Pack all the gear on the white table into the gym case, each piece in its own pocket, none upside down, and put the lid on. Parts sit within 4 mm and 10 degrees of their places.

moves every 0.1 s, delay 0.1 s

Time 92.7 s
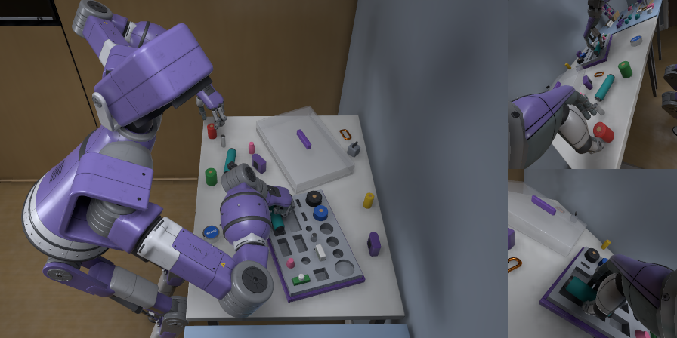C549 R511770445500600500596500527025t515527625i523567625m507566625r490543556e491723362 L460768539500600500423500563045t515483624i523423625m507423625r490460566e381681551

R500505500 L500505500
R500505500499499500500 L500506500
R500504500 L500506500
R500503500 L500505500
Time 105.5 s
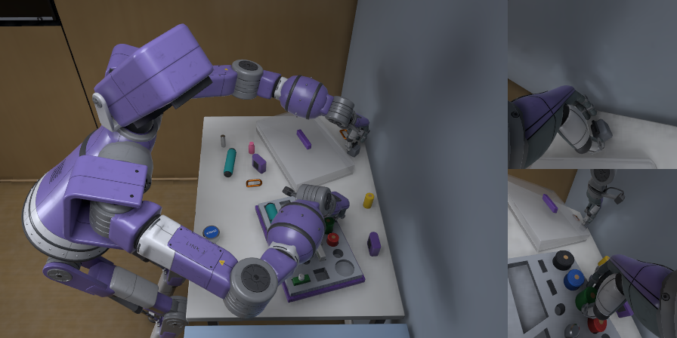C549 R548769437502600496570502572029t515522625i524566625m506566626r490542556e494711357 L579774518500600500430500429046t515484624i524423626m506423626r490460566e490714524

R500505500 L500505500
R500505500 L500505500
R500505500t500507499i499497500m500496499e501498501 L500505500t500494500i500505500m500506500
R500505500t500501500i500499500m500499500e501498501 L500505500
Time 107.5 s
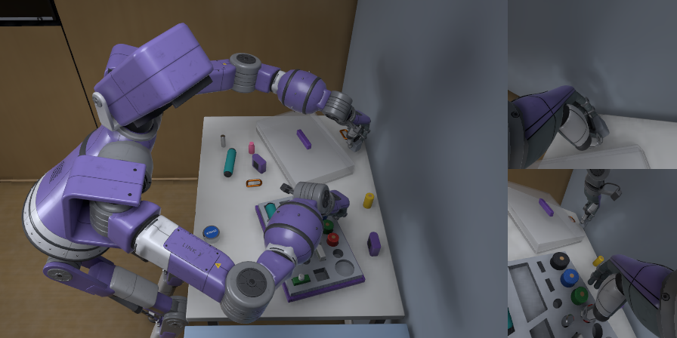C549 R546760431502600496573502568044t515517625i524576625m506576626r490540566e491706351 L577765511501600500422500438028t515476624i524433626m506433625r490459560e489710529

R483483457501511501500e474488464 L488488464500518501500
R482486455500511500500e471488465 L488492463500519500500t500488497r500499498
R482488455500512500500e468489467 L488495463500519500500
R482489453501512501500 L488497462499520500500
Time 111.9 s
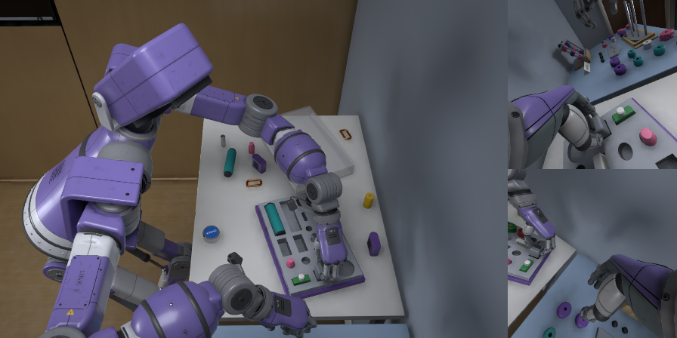C549 R513738349500600500600500501044t515517625i524576625m506576626r490540566e422688312 L541770400499600497474502597027t515476624i524433625m506433625r490457556e499717488

L500506500
L500505500
L500505500
L500505500
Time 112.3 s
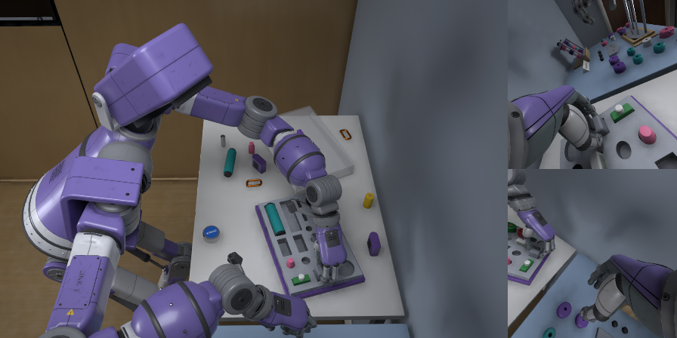C549 R513738349500600500600500501044t515517625i524576625m506576626r490540566e422688312 L541772400499600497474502597027t515476624i524433625m506433625r490457556e498718488

L500504500t500493499i499503499m500503499
L500502500t500499500i500501500m500501500
L500501500t500501500i500499500m500499500
Lt500502500i500498500m500498500
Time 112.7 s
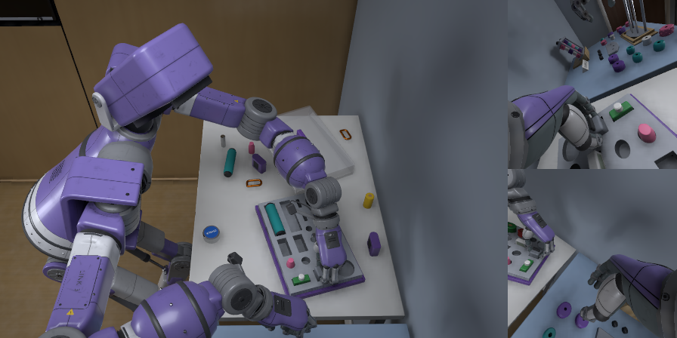C549 R513738349500600500600500501044t515517625i524576625m506576626r490540566e422688312 L541774400499600497475502597028t515476624i524433625m506433626r490457556e498719488

L500501500500500501500t500502500i500498500m500498500
Lt500503500i500497500m500497500
Lt500506500i500496500m500496500
Li500497500m500497500
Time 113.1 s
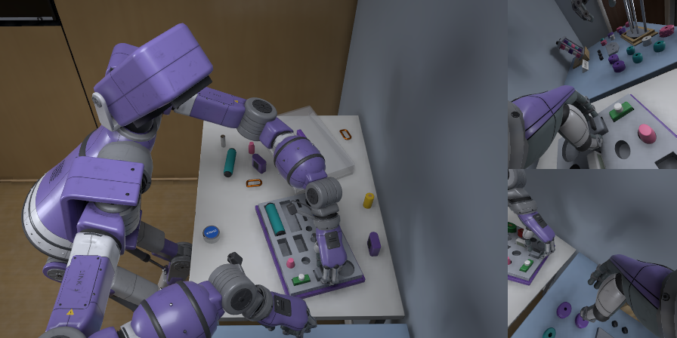C549 R513738349500600500600500501044t515517625i524576625m506576626r490540566e422688312 L541774400498600497474502597032t515477624i524430625m506431626r490457556e498719487

Lt500506500
Lt500505500
hold
Lt501503500
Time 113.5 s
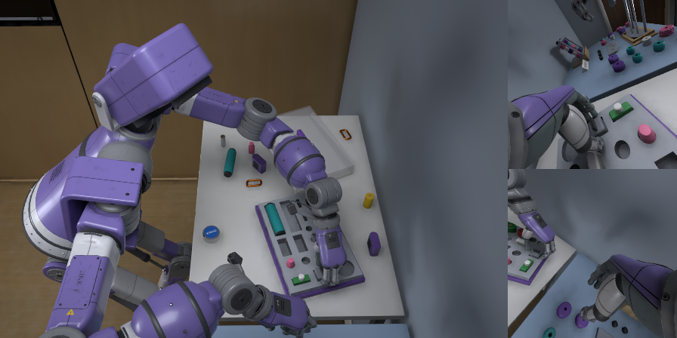C549 R513738349500600500600500501044t515517625i524576625m506576626r490540566e422688312 L541774400498600497474502597039t515482624i524427625m506428626r490457556e498719487

hold
hold
L500491500t500500501
L500480501
L499468505500498500500t500497500i500499500m500498500r500502504e506482512
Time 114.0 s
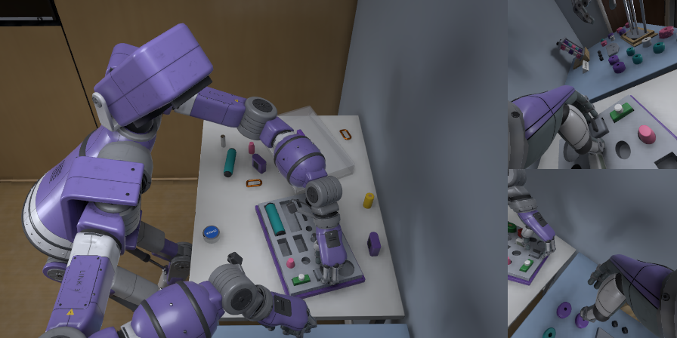C549 R513738349500600500600500501044t515517625i524576625m506576626r490540566e422688312 L541771400498600497474502597042t516485624i524427625m506428626r490457556e498719488

L497462512500496500500t499496500r500501505e506478521
L494466527500492500500r500501505
R500500502t500503500i500497500m500497500 L491474541500489500500r500501505
R503501510500498500500t500506499m500497499 L489482547500487500500r500501505
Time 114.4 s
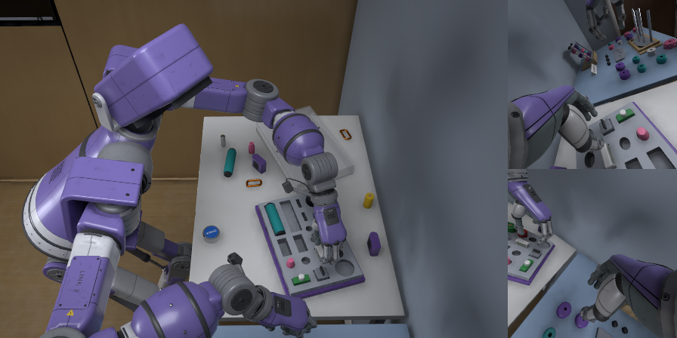C549 R513738349500600500600500501044t515517625i524576625m506576626r490540566e422688312 L539757409499600497466502594040t515481624i524426625m506426626r490458561e500711497

R506503520500497500500t500503500i500498500m500498500 L488487549501486501500r500501504
R509505533500496500500m500499500 L488491550501485501500e483492548
R512507545500494500500t500499500 L488492551501485501500
R514507551500493500500 L488493551501485501500
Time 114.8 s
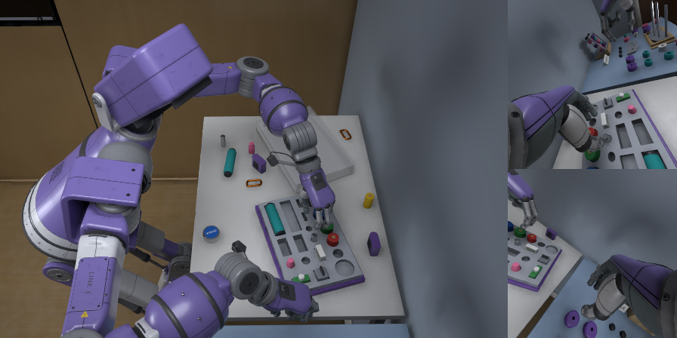C549 R516740360500600500600500506038t515520625i524573625m506574625r490540566e429690312 L534751431500600497446502584039t515481625i524426625m506426626r490459566e494708519

R513507552500493500500 L488494550500485501500
R512508553500492500500e550510513 L488494551500485501500
R510507554500492500500e550508517 L488494551501485501500
R508507554500493500500e549508521 L488493551501485500500
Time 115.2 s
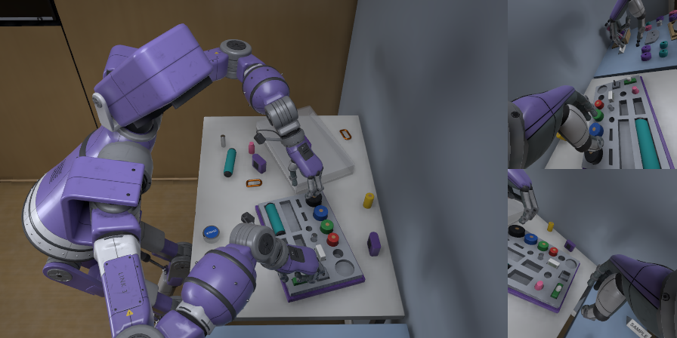C549 R521743383500600500598500517038t515520624i524573625m506573625r490540566e450695316 L529748453500600497428502569039t515481625i524426625m506426626r490459566e483706538

R506507553500493500500 L488493551501486500500
R504507553500493500500 L488494551501486501500
R502507553500493500500 L489494550501485501500
R499507554500493500500e540509536 L488494550501485500500
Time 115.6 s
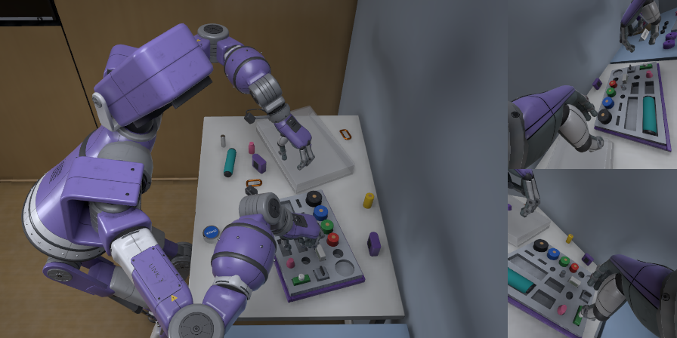C549 R524746407500600500596500528038t515520624i524573625m506573625r490540566e471699327 L523745476500600498414501551039t515481625i524426625m506426626r490459566e466702553

R497507553500493500500e536508537 L488494550501485500500
R495507554501493499500e533508541 L488494551501485501500
R492507554501493499500 L488493551500485501500
R491506553500494500500 L489493550500485500500
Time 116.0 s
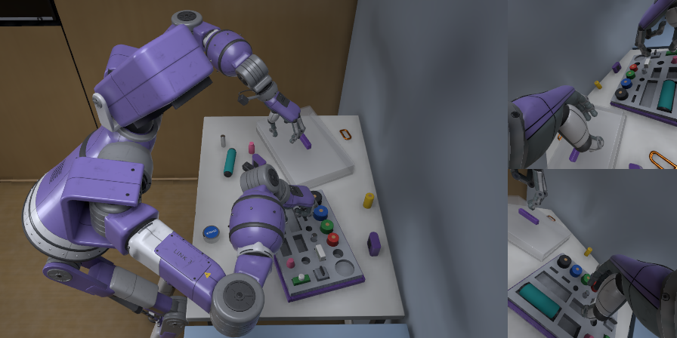C549 R522749431500600500593500538038t515520624i524573625m506573625r490540566e488703344 L518742499500600499405500530039t515481625i524426625m506426626r490459566e447696562

R489507552500494500500 L488494550501485500500
R487507553500493500500e519507547 L488494549501486500500
R486506551500493500500e515504547 L490494544500487500500
R485506552501494500500e512505549 L492496536500489501500
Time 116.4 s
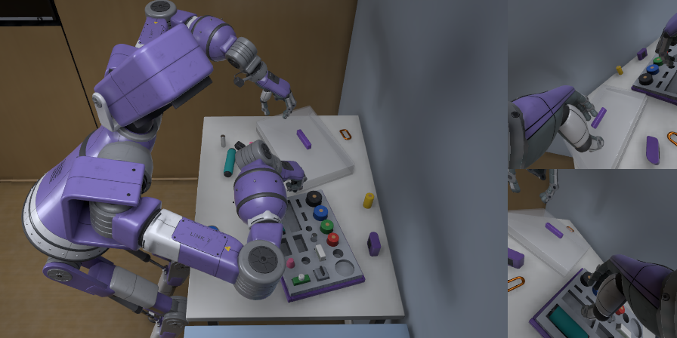C549 R517752454500600499588500547038t515520624i524573625m506573625r490540566e498707364 L513740520501600500400501508039t515481625i524426625m506426626r490459566e428689565

R484507552501494500500e508507548 L495498524501493500500
R483508552500494500500e505506549 L498498512501497500500
R482509551500494499500 L499499504
R481511549501494499500
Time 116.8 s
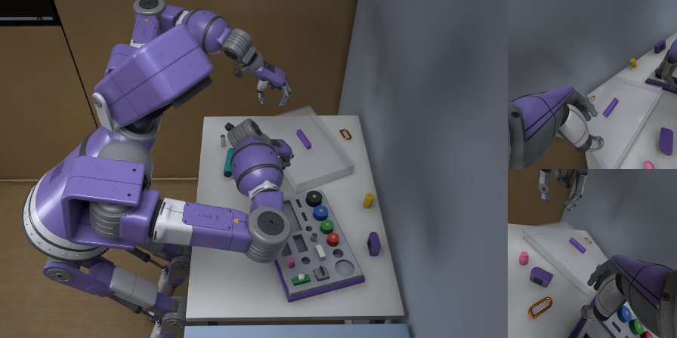C549 R510756477500600499584500555038t515520624i524573625m506573625r490540566e502709386 L511739529500600500400500499039t515481625i524426625m506426626r490459566e420687565

R481513548501494500500
R483518545501495500500
R486521537501496500500e486520533
R490521524500497500500e487522520
